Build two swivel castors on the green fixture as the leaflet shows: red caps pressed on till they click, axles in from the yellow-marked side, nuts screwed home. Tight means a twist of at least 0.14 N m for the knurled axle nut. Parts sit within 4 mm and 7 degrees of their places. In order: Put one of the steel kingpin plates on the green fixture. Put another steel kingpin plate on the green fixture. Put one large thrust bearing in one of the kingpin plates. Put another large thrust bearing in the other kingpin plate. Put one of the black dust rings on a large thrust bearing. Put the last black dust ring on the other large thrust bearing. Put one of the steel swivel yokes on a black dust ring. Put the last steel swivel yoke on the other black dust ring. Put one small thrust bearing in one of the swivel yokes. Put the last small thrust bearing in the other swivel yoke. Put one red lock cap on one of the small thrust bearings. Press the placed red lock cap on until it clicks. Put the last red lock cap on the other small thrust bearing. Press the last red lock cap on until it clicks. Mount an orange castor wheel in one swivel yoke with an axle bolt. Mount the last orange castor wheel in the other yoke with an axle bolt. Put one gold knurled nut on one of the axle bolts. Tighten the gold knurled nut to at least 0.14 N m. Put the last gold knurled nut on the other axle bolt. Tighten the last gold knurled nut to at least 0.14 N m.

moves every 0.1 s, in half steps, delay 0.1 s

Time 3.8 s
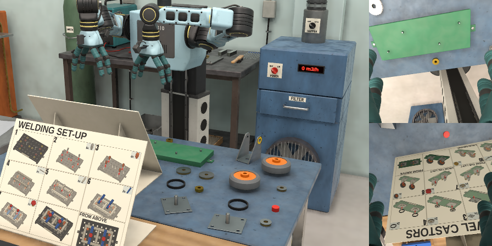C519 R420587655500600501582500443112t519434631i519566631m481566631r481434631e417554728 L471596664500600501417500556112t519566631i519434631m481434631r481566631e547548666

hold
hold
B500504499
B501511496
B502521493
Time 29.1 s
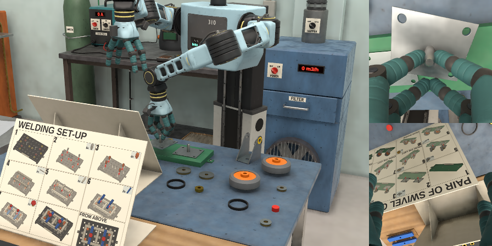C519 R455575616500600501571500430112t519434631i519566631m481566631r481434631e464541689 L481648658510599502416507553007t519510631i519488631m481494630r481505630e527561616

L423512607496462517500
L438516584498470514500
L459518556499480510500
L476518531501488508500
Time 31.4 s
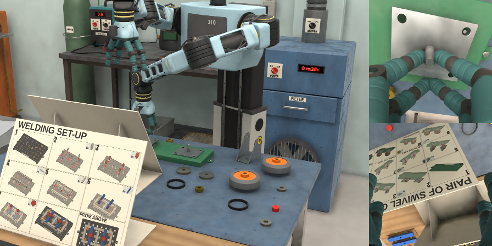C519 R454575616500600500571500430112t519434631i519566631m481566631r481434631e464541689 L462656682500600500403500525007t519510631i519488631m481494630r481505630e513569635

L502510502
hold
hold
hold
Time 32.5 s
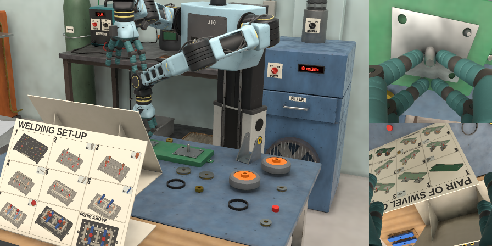C519 R454575616500600500571500430112t519434631i519566631m481566631r481434631e464542689 L462659682501600500403501524015t519515631i519483631m481490630r481510630e513571636

Lt500502500m500494500r500506500
Lm500497501
Li500501500
hold
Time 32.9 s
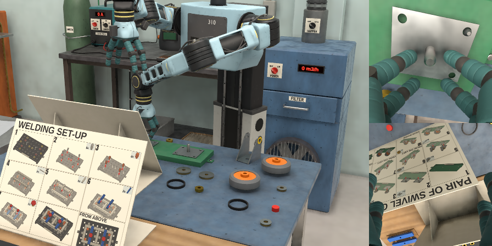C519 R454575616500600500571500430112t519434631i519566631m481566631r481434631e465541689 L462659682501600500403501524027t519521631i519478631m481479631r481521631e513571636

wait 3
L500498500
hold
L502492500
L504484499
L511470491
L523456477502498500500
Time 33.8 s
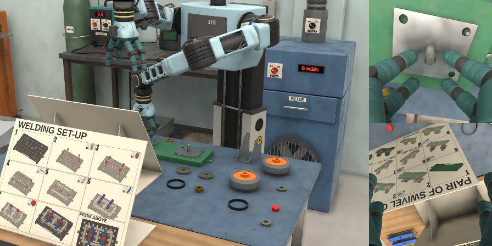C519 R454575616500600500571500430112t519434631i519566631m481566631r481434631e464541689 L462657681501600500403501524027t519521631i519479631m481479631r481521631e513570635

L541448455504494499500t500502500i500498500m500498500r500503500
L562450430504490499500
L579462407504486499500
L595478389504484498500
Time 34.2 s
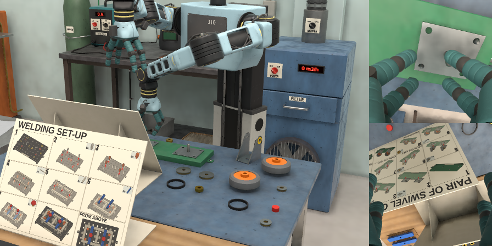C519 R454575616500600500571500430112t519434631i519566631m481566631r481434631e464542689 L469649673500600502402500521030t519523631i519477631m481478631r481523631e518565626

L602494380503482496500m500499500e608470410
L607506378501482494500
L609512377499482494500
L609516377497480494500
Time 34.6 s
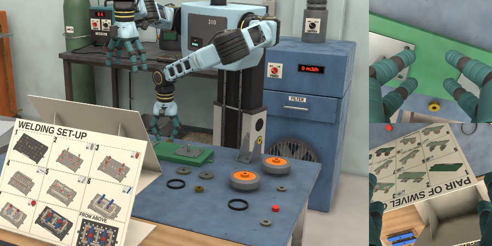C519 R455575616500600500571500430112t519434631i519566631m481566631r481434631e464542689 L486648654501600503401500511030t519523631i519477631m481477631r481523631e535559610

L609518377498480496500
L609518377496480499500
L606518384496482499500e644506478
L600516395494482501500e638510491
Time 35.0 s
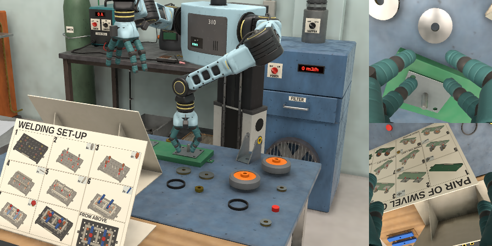C519 R455575616500600500571500430112t519434631i519566631m481566631r481434631e464542689 L504651633501600502400501500030t519523631i519477631m481477631r481523631e558557602

L585514411494486501500e623522503
L566510433496488501500e598520508
L545506456496492501500e562514508
L523504477
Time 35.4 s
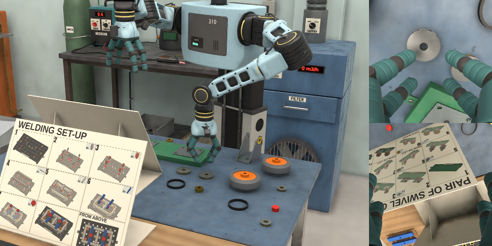C519 R455575616500600500571500430112t519434631i519566631m481566631r481434631e464541689 L517653618500600501400500492030t519523631i519477631m481477631r481523631e580560601

hold
hold
L502498502
hold
L501500504
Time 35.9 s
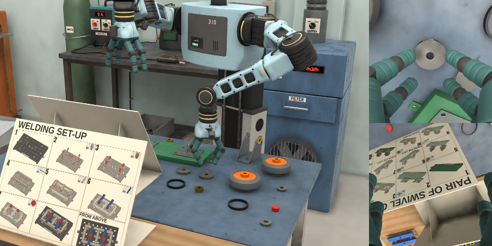C519 R455575616500600501571500430112t519434631i519566631m481566631r481434631e464542689 L519654616500600500400500490030t519523631i519477631m481477631r481523631e584561602

L501510504
L501520506
L501536508
L501548508
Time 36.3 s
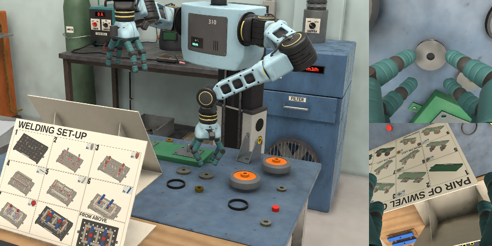C519 R455575616500600500571500430112t519434631i519566631m481566631r481434631e464542689 L519655616500600500400500490030t519523631i519477631m481477631r481523631e583561602

L499548508
L501542506500500500500
L501532504
L501522504t500496500i500504500m500506499r500496500
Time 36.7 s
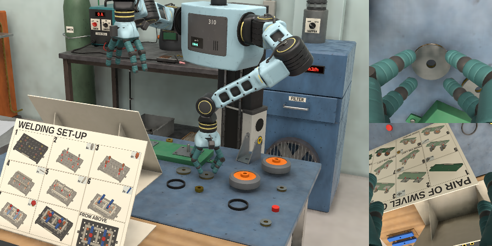C519 R455575616500600501571500430112t519434631i519566631m481566631r481434631e464542689 L519663617500600500400500490030t519523631i519477631m481477631r481523631e580565602

L501512504m500506499
L498506502t500496500i500504500m500505500
Lt500495500i500504500m500505500r500496500
Li500504500r500496500
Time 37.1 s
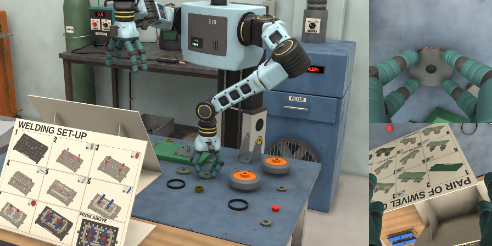C519 R455575616500600500571500430112t519434631i519566631m481566631r481434631e464541689 L519666617500600500400500490026t519521631i519479631m481479631r481521631e579566602

Lt500499500i500505500m500506500r500496500
L502504502i500505500r500495500
Li500506500r500495500
Li500506500m500507499r500494500
Li500507499m500508499r500499499
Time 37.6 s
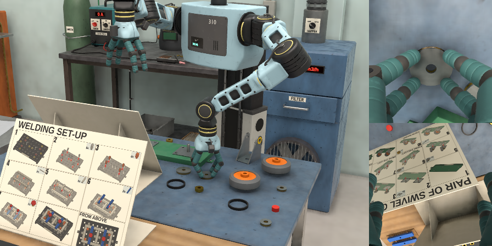C519 R455575616500600500571500430112t519434631i519566631m481566631r481434631e464542689 L519666617500600500400500490023t519521631i519482632m481480632r481520632e579566602

Lt500499500i500508499
Lm500503499
Li500508499
Li500508499r500499500
hold
Li500509498
hold
Li500509498r500499500
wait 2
Li500509498
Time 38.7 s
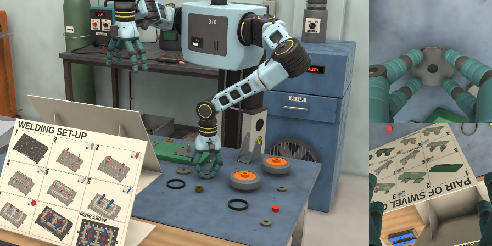C519 R455575616500600500571500430112t519434631i519566631m481566631r481434631e464542689 L519666617500600499400500490020t519521632i519485632m481482632r481521631e579566602

Lt500497499i500506498m500503499
Lt500492498i500513495m500510497r500491498
Lt500488495i500520491m500517493r500484494
Lt500485495i500525489m500522491r500479492
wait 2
L498502502
L497494504
L493482511500504500500
L489464524500510500500
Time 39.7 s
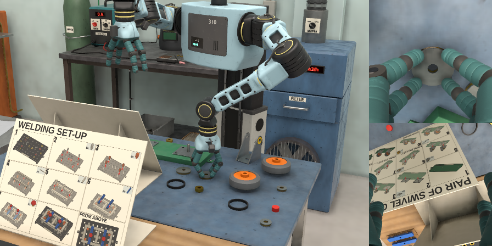C519 R455575616500600501571500430112t519434631i519566631m481566631r481434631e464542689 L519665617500600500400500490017t520519631i519485632m481482632r481522631e579566602

L482446549500518500500e481478496
L473434574502526498500
L462432602502536498500
L457434618502544498500
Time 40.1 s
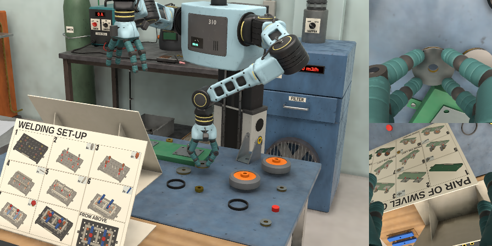C519 R455575616500600501571500430112t519434631i519566631m481566631r481434631e464541689 L517658624500600500400500499017t521519631i519486632m481483632r481522632e577563601

L454444631500548500500
L458456632500550502500
L467474619500544502500e399498515
L474490598502536502500e412502519
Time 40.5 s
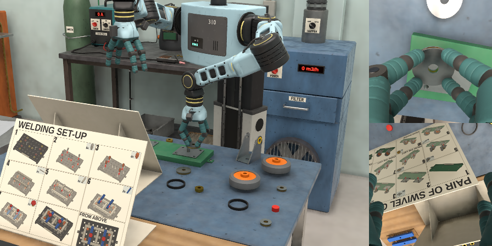C519 R454575616500600501571500430112t519434631i519566631m481566631r481434631e464541689 L508648646500600499404501528017t521519631i519486632m481483632r481522632e563561601

L482502567502524502500e439506516
L491510539502514502500e465512512
L496510519e485514508
L499506508500502500500
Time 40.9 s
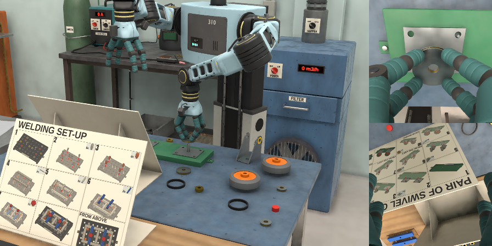C519 R455575616500600501571500430112t519434631i519566631m481566631r481434631e465541689 L505648657500600500409500541017t521519631i519486632m481483632r481522632e551562604

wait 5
L501498504
hold
hold
L499504504
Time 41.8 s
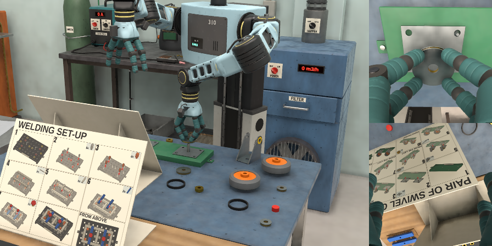C519 R455575616500600501571500430112t519434631i519566631m481566631r481434631e465541689 L505649657500600500409500542017t521519631i519486632m481483632r481522632e550563604

L500508502
L500514502
L500516502
L500520502
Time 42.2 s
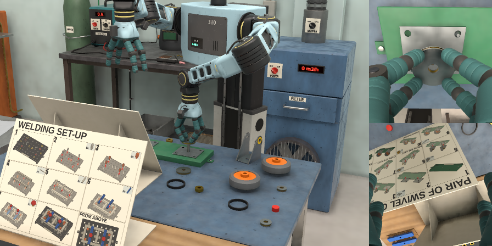C519 R455575616500600501571500430112t519434631i519566631m481566631r481434631e465541689 L505650657500600500409500542017t521519631i519486632m481483632r481522632e550564604

L500522502
L500524502
L501528504
L501530504
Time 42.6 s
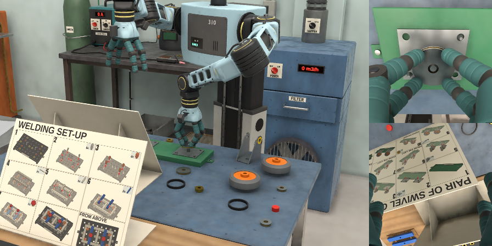C519 R455575616500600501571500430112t519434631i519566631m481566631r481434631e465541689 L505655657500600500409500541017t521519631i519486632m481483632r481522632e549566605

L500528502
L500522502
L500514502
hold
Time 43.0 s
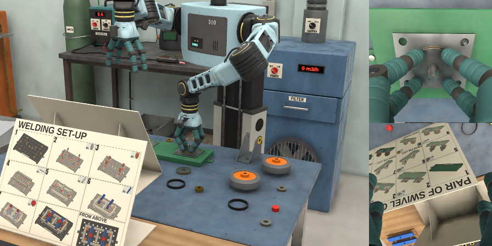C519 R455575616500600501571500430112t519434631i519566631m481566631r481434631e465541689 L505659657500600500409500541017t521519631i519486632m481483632r481522632e548569606

hold
hold
L500498502
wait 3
L500500502t499487495
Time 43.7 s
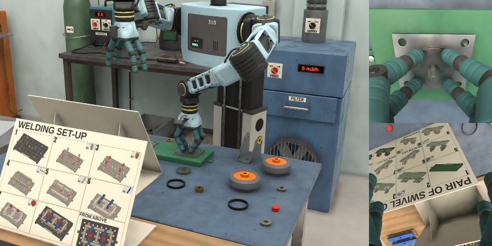C519 R455575616500600501571500430112t519434631i519566631m481566631r481434631e465542689 L505659657500600500409500541017t521519631i519486632m481483632r481522632e548569606

Lt499490496i500518491m500516493r500482493
Lt499498498i500504496m500505497r500492497
Lt498505500i500491498m500494499r500501499
Lt498507501i500489499m500492500r500503500
Lt499508501i500487500m500491500r500504500
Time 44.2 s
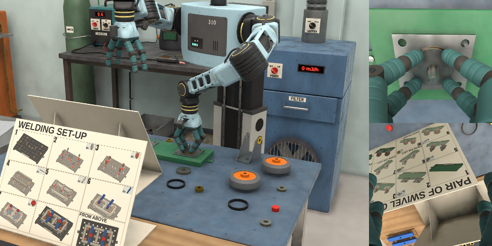C519 R455575616500600501571500430112t519434631i519566631m481566631r481434631e465541689 L505660657500600500409500541021t520520630i519483631m481481631r481522631e548569606

Lt499504500i500493500m500495500
Lt499501500m500498500r500502500
Li500501500
L501500504i500501500
hold
L501502504
hold
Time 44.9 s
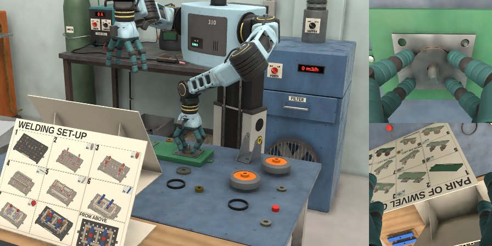C519 R455575616500600501571500430112t519434631i519566631m481566631r481434631e465541689 L505660657500600500409500542035t518526631i519475631m481475631r481525631e548569606

L500500502
L500496502
L500488502t501499500
L500478500500498500500
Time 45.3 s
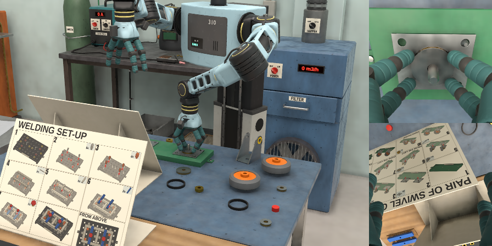C519 R455575616500600501571500430112t519434631i519566631m481566631r481434631e465541689 L505660657500600500409500541035t518526631i519475631m481475631r481525631e548570606

L496466484500490500500
L490456465502480500500t500499500i500502500m500502500r500498500
L484460434502464500500t500497499i500505499m500505499r500494499
L480470404502450500500t500499500i500501500m500502500r500498500
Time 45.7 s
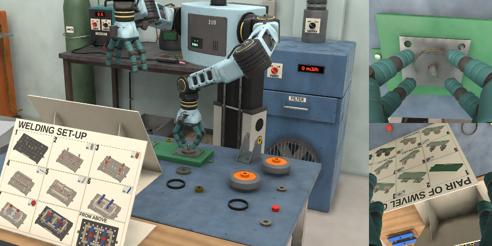C519 R455575616500600500571500430112t519434631i519566631m481566631r481434631e465541689 L504654654500600501406500535033t519524631i519476631m481475631r481525631e551567604

L479488382500444500500t500496499i500505499m500505499r500494499
L482504375498442500500t500501501i500499501m500499501r500501501
L486514393496450499500
L490514419496462499500e514500498
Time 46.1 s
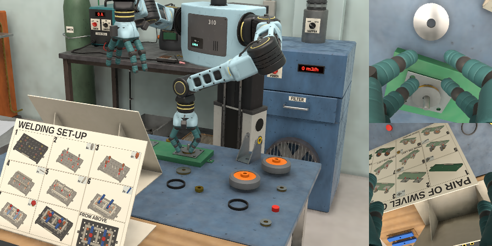C519 R455575616500600500571500430112t519434631i519566631m481566631r481434631e465542689 L501652634500600501400500504028t519522631i519478631m481478631r481521631e561564602

L494510450498476500500r500502500e506498499
L497504476498488500500
hold
hold
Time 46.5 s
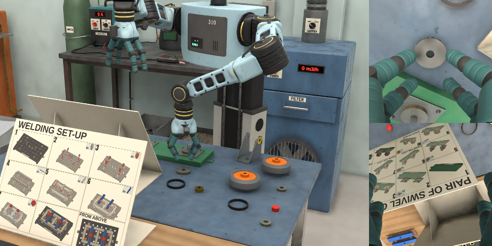C519 R455575616500600500571500430112t519434631i519566631m481566631r481434631e464542689 L500654626500600501400500491031t519524631i519477631m481477631r481523631e563564601

hold
L501510504
L501520506
L501538508
L501548508
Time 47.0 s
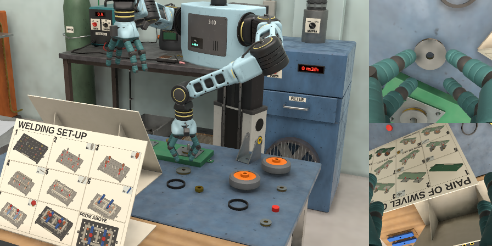C519 R455575616500600501571500430112t519434631i519566631m481566631r481434631e464542689 L500655626500600500400500490031t519524631i519477631m481477631r481524631e562564601

L501548506
L501542506
L501530504
L501522504t500494500i500505500m500506500r500495500
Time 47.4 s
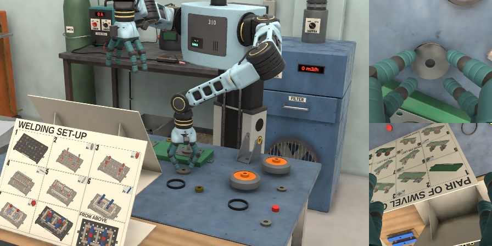C519 R455575616500600501571500430112t519434631i519566631m481566631r481434631e464541689 L500663626500600500400500490031t519524631i519477631m481477631r481524631e560568602

L501512504
Lt500494500i500505500r500495500
L500504502t500494500i500506500m500506500r500499500
Lt500493499i500506499m500507499
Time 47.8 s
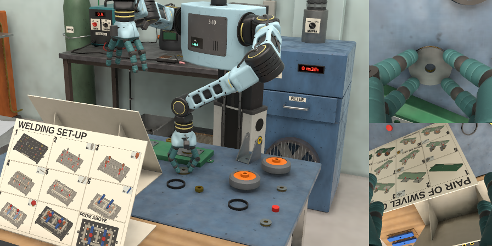C519 R455575616500600500571500430112t519434631i519566631m481566631r481434631e464541689 L500666627500600500400500490025t519520632i519479632m481479632r481521631e560570603

Lt499493499i500507499
Lt499497499i500508499m500508499
Lm500503499
hold
L500506502i500508499
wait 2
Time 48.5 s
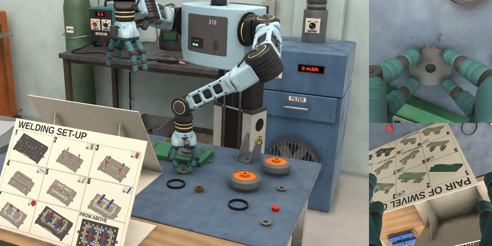C519 R455575616500600500571500430112t519434631i519566631m481566631r481434631e465542689 L500666627500600500400500490023t519520632i519481632m481480632r481521631e560570603

Lt500497499i500508499
Li500509499m500502499
hold
Li500509498
Li500510498
Lm500501500
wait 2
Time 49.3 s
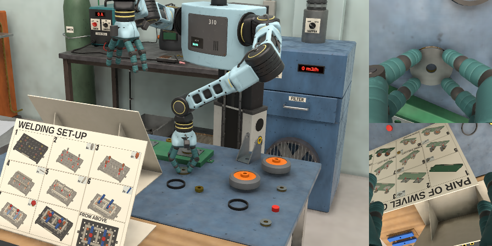C519 R455575616500600500571500430112t519434631i519566631m481566631r481434631e465542689 L500666627500600499401500490021t519520632i519483633m481480631r481521631e560570603

hold
Li500510498
Lt500498499
Lt500495498i500510496m500506498r500494498
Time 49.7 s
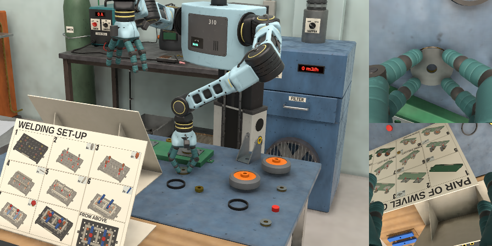C519 R455575616500600500571500430112t519434631i519566631m481566631r481434631e465542689 L500666626500600499400500490020t519520632i519484633m481481631r481521631e560570603

Lt500490497i500517493m500513496r500486496
Lt499485495i500524489m500520492r500479492
Lt499485495i500524489m500521492r500479492
hold
L500504502
L500498502
L495488509500502500500
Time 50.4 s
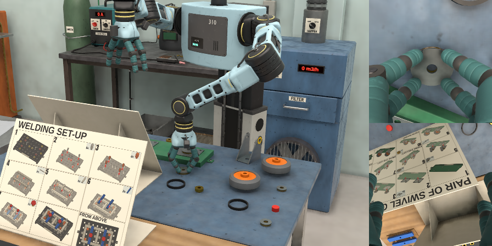C519 R455575616500600500571500430112t519434631i519566631m481566631r481434631e465542689 L500666626500600500400500490019t520519631i519484632m481481631r481520631e560570603

L484474518500504500500
L467456538500506500500t499488495i500522490m500518493r500482493
L447442561498508498500t499490497i500519493m500515495r500485495
L428438584498510498500t499489496i500520492m500516494r500484494e416482521
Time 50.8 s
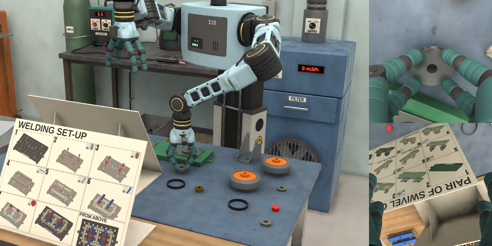C519 R455575616500600501571500430112t519434631i519566631m481566631r481434631e465541689 L497662629500600500400500492018t520518631i519484632m481481631r481521631e558569603

L413440606498512498500t499488496i500522491m500518493r500482494
L404446621500514498500t499487495i500523489m500519492r500480492
L402452633500514500500t499486495i500524489m500520492r500479492
L406460637500512502500
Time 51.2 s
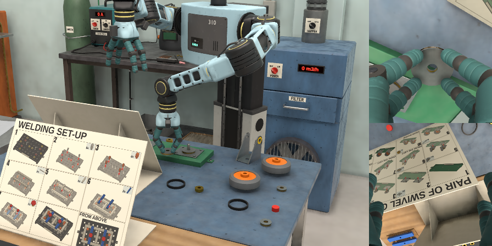C519 R455575616500600501571500430112t519434631i519566631m481566631r481434631e465541689 L484653644501600498400501498018t520518631i519484632m481482631r481521631e542567608

L411470640500512502500
L422480629502510502500
L433492611502508504500
L452502583502506504500
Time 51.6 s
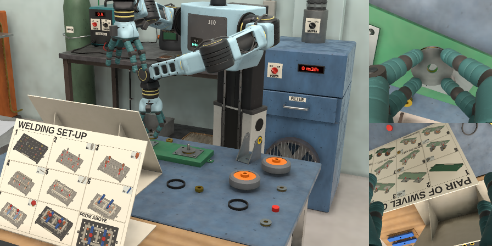C519 R455575616500600501571500430112t519434631i519566631m481566631r481434631e465541689 L469647666501600499400502505018t520518631i519484632m481482631r481521631e524568621

L471510554
L485512528
hold
hold
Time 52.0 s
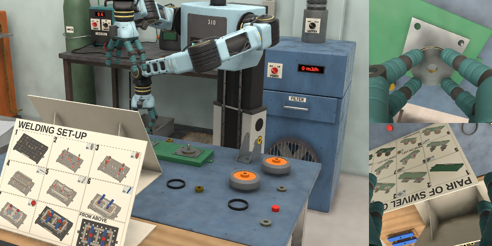C519 R454575616500600500571500430112t519434631i519566631m481566631r481434631e465541689 L462648677501600499400501508018t520518631i519484632m481482631r481521631e517570630

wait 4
L502500500
hold
hold
L502498502
hold
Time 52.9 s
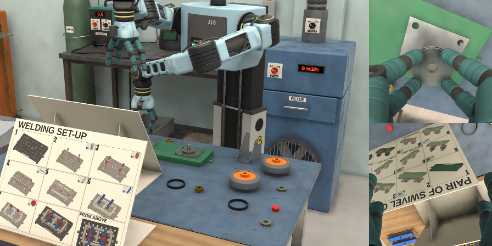C519 R454575616500600500571500430112t519434631i519566631m481566631r481434631e465541689 L462649677500600500400500508018t520518631i519484632m481482631r481521631e517571630

hold
L502502502
L502508500
L502514500
L502516500
L502518502
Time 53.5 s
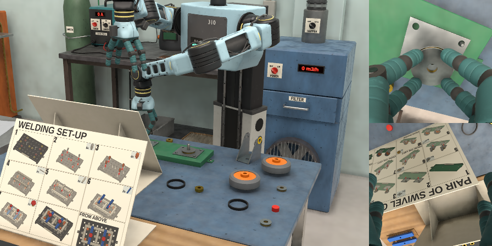C519 R454575616500600500571500430112t519434631i519566631m481566631r481434631e465541689 L462650677500600500400500508018t520518631i519484632m481482631r481521631e517571630

L500520502
L500524502
L502528502
L502530502
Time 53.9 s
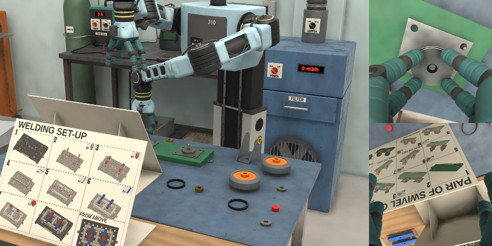C519 R454575616500600500571500430112t519434631i519566631m481566631r481434631e465541689 L462654677500600500400500508018t520518631i519484632m481482631r481521631e516573631

L502528502
L502522502
L502514502
hold
